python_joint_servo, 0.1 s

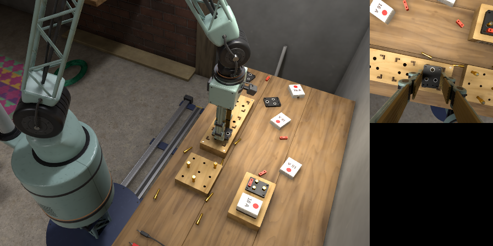R joints 57 22 127 1 29 27, 338 -479 81, 1 -1 -100, -100 -8 -1, 49. Torso joints 50. Base. Camera -320 -694 886, 58 32 -75, 49 -87 0
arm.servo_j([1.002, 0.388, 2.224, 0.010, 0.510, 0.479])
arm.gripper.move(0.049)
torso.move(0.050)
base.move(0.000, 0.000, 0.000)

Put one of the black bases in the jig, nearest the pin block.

arm.servo_j([1.003, 0.396, 2.237, -0.007, 0.508, 0.553])
arm.gripper.move(0.039)
